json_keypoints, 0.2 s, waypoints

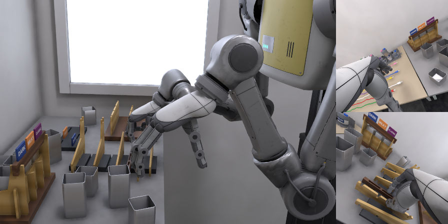R 421 -286 93, 0 0 -100, 97 -24 0, 14, tips 16 35 134, 26 66 135, 7 66 135, -11 44 71. L 444 200 261, 0 0 -100, -100 0 0, 104, tips 9 10 133, 25 -112 135, 6 -113 135, -11 -113 131. Base. Camera 599 777 560, -23 -92 -31, -97 23 4
{"right": {"points": [420.8, -286.4, 213.3, 404.0, -282.3, 93.3, 437.4, -290.6, 93.3], "thumb": [16.1, 35.4, 133.9], "index": [25.8, 66.0, 135.4], "middle": [6.7, 66.1, 135.0], "ring": [-10.8, 43.7, 71.1]}, "left": {"points": [444.6, 199.7, 380.9, 382.5, 199.8, 261.0, 506.2, 199.8, 260.8], "thumb": [8.8, 10.0, 133.1], "index": [24.9, -112.4, 134.9], "middle": [6.5, -112.6, 135.3], "ring": [-11.4, -113.2, 131.3]}, "base": [0.0, 0.0, 0.000]}

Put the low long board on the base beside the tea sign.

{"right": {"points": [419.5, -286.3, 184.4, 403.1, -282.4, 64.3, 436.6, -291.2, 64.4], "thumb": [16.0, 35.3, 134.4], "index": [25.8, 64.9, 135.4], "ring": [-10.8, 43.7, 71.2]}, "left": {"points": [444.6, 199.5, 380.9, 382.6, 199.5, 260.9, 506.3, 199.5, 260.8]}, "base": [0.1, 0.3, 0.000]}
